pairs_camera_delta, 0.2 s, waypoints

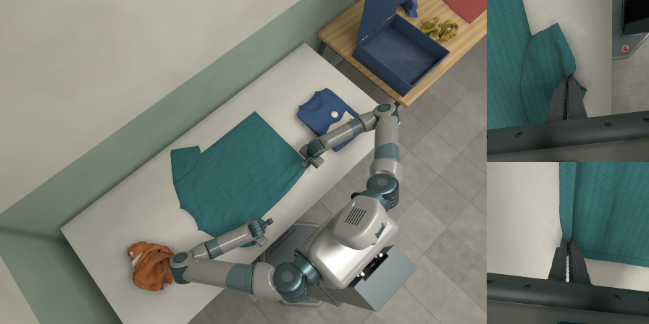R 354 18 1708, 1 35 94, -67 -69 26, 5. L 55 387 1574, 1 35 94, 67 69 -27, 4. Base. Camera 2425, -1 -35 -94

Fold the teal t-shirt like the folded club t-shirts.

R: position x=+0 y=+0 z=+2 rotation rx=+0.1 ry=+0.1 rz=+0.0 grip=+1 | L: position x=-1 y=+0 z=+3 rotation rx=+0.1 ry=-0.2 rz=+0.0 grip=+2 | base forward=+0 left=+0 turn_left=+0.0
